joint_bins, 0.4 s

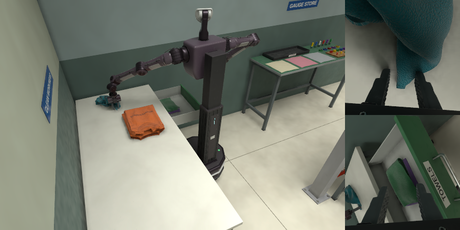R joints 71 96 -124 134 -4 -3 -42, 329 -192 948, 45 59 -67, -41 -53 -74, 40. L joints 60 49 -120 13 -48 41 -107, 415 676 817, 0 1 -100, -6 -100 -1, 36. Torso joints 825. Base. Camera -1261 952 1921, 71 -36 -60, -47 -88 -3

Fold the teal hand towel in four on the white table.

128 128 128 128 128 128 128 92 125 125 122 125 135 134 136 83 128 128 128 128
